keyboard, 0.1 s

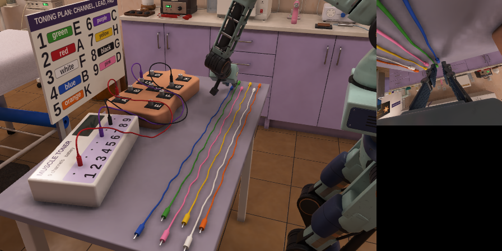R 175 509 1268, 28 57 77, -94 0 34, 19. Base. Camera 549, 0 49 87, 100 1 0

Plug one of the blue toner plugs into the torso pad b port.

> f3 w3
